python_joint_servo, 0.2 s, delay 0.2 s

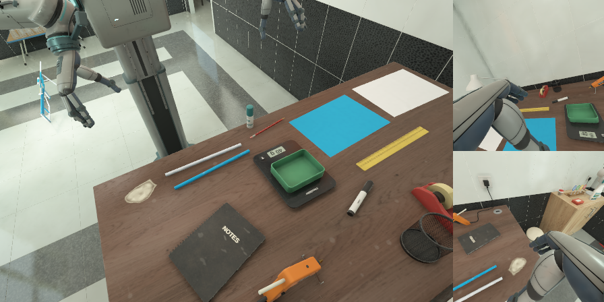R joints 120 75 66 139 35 97 -79, 462 -192 283, 23 41 -88, 58 -79 -21, 93, tips 15 -10 122, 21 103 119, 4 105 123, -13 105 119, -28 101 98. L joints 166 -11 -30 139 -50 42 51, 494 338 327, 44 -14 -89, -82 -46 -34, 93, tips 15 10 122, 21 -103 119, 4 -105 123, -13 -106 119, -28 -102 98. Torso joints 817. Camera 1042 -136 624, -60 28 -75, 50 86 -8
right.servo_j([2.090, 1.306, 1.147, 2.429, 0.619, 1.700, -1.382])
right.gripper.move(0.093)
right.move_thumb(0.015, -0.010, 0.122)
right.move_index(0.021, 0.103, 0.119)
right.move_middle(0.004, 0.105, 0.123)
right.move_ring(-0.013, 0.105, 0.119)
right.move_little(-0.028, 0.101, 0.098)
left.servo_j([2.894, -0.199, -0.517, 2.431, -0.879, 0.741, 0.895])
left.gripper.move(0.093)
left.move_thumb(0.015, 0.010, 0.122)
left.move_index(0.021, -0.103, 0.119)
left.move_middle(0.004, -0.105, 0.123)
left.move_ring(-0.013, -0.106, 0.119)
left.move_little(-0.028, -0.102, 0.098)
torso.move(0.817)

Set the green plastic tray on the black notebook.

right.servo_j([2.088, 1.306, 1.146, 2.429, 0.618, 1.698, -1.381])
left.servo_j([2.718, -0.126, -0.289, 2.199, -0.595, 0.849, 0.574])
